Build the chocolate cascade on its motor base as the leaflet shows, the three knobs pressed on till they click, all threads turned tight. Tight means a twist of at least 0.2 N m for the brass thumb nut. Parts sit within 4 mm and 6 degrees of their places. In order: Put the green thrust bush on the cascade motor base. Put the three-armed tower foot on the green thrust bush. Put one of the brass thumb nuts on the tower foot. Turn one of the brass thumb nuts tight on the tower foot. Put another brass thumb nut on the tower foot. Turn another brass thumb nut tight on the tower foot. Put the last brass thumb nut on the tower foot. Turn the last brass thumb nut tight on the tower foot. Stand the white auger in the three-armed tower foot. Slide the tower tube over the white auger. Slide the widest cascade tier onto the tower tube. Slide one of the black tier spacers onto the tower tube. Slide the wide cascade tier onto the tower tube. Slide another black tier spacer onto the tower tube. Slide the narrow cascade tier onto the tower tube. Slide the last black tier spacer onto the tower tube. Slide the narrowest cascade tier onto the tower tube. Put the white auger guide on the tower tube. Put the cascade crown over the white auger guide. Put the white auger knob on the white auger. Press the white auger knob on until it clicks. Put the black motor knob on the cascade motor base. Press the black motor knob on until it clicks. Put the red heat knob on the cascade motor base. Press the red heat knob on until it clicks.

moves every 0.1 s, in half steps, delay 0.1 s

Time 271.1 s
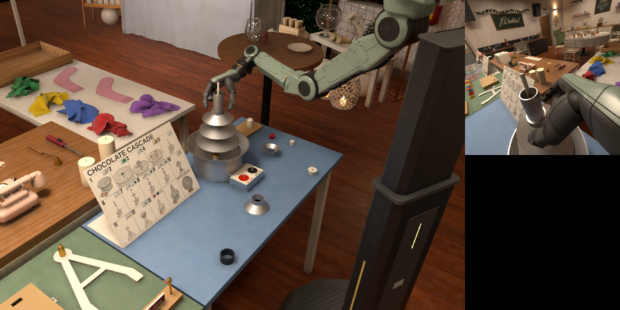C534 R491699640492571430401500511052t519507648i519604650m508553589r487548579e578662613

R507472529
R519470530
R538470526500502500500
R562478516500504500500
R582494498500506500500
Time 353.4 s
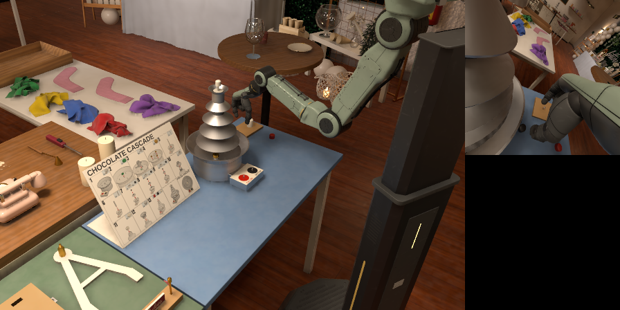C534 R517733666502600499441502581036t520518649i520594650m508552589r486549580e597685583

R516594516502506501500
R509586508503504502500
R504570505
R502548501502502501500
R500526500
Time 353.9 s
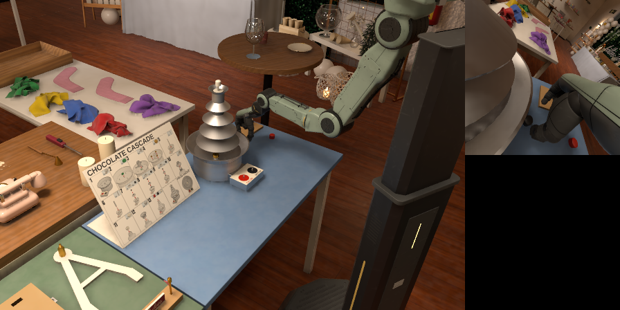C534 R520755670501600499444501583036t520518649i520594650m508552589r486549580e597685584

R498510499
hold
hold
R500502500i500498499
R499514502t500503500i500495499
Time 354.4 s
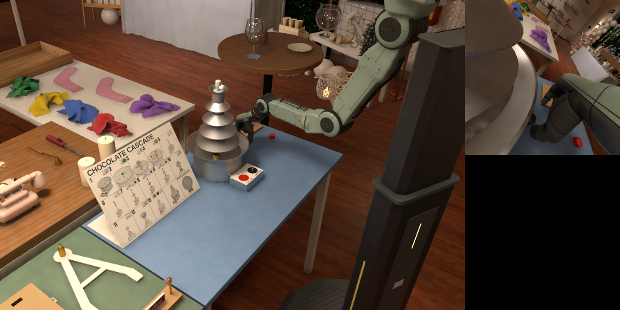C534 R520758670500600500445500583036t520518649i520594650m508552589r486549580e597684584

R499528502t500505500i500494500
R502538501
R500542500501500503500t500504500i500496500
R500538500t500503500i500495500
R501530498t499503500i500495500
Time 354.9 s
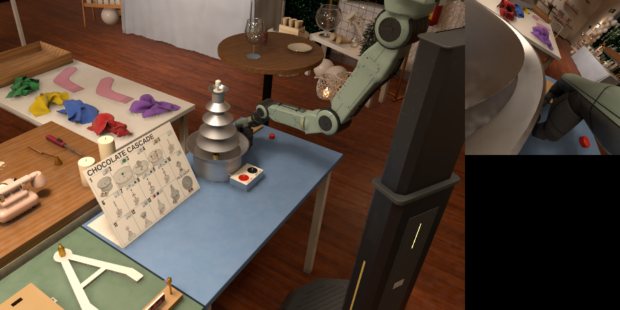C534 R520767670499600500445500583027t520524649i520587650m508552589r486549580e595683586

R500514500t499504500i500495500
R500504500t500504500i501494500
Rt500504500i500494500
Rt500504500i500495500
Rt500504500i500494500
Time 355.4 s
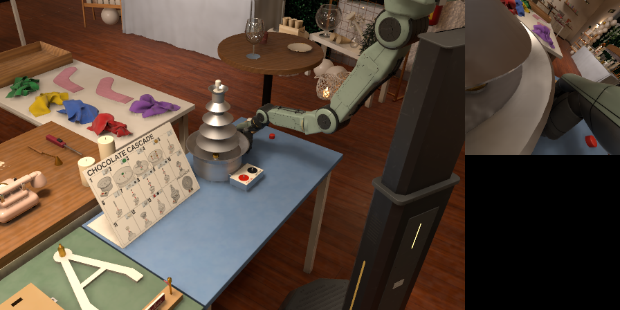C534 R520770670499600500445500583018t519528649i520579650m508552589r486549580e594683587

Rt500505500i501494500
Rt500505500i501494500
Rt500503499i500496499
Rt501508498i501491497m500500497r500500497
Rt501514496i502487495m500500496r500500496
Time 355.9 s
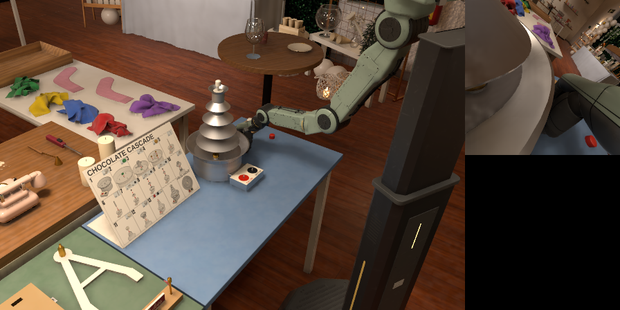C534 R520770670499600500445500583012t519531649i521574650m508552589r486549579e594683587

Rt501515496i502487495
Rt501516497i502486496m500500496r500500497
R500498500m500500496r500500497
R503488499m500500496r500500497
R505480496500504500500m500500496r500501497
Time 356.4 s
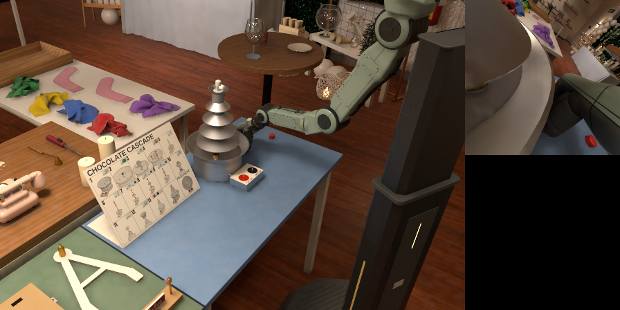C534 R520769670499600500445500583011t519533649i521574650m508552582r486549573e595683586

R515478489500512500500t502514496m500500496r500501497
R527484475500520500500
R536482462501526498500m500501497r500501497
R540478448501532498500
R538476437500536500500
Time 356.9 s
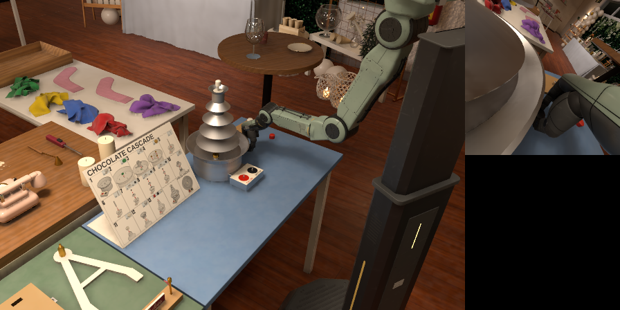C534 R528764662499600501463499593011t519533649i521574650m508553577r486551569e603688575

R535476424498536499500m500501499r500501498
R527474417498536499500
R519474411498536499500
R510476407499536497500
R500478408499536497500
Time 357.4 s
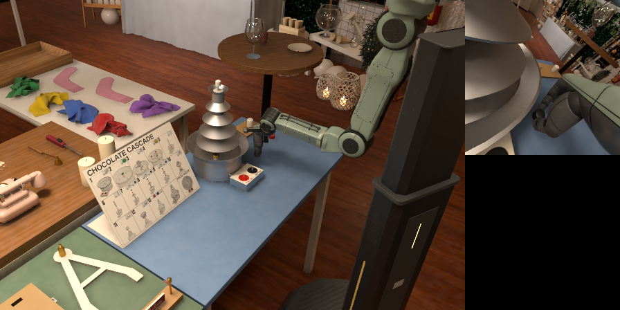C534 R534757641499600501493499600012t519533649i521574650m508554576r486552567e611691563

R488482414498534499500
R476486421498534499500
R472490435498530499500
R472496452498524499500
R483508472497514498500
